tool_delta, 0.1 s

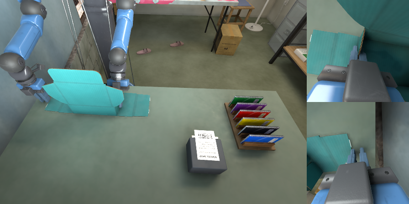R -535 597 469, 0 100 0, -100 0 4, 15. L -160 592 433, -3 80 -60, -100 0 4, 7. Base. Camera 1455, 1 80 60, 100 -1 0

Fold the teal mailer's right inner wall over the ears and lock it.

R497498506500500501500 L497499504 B500500500
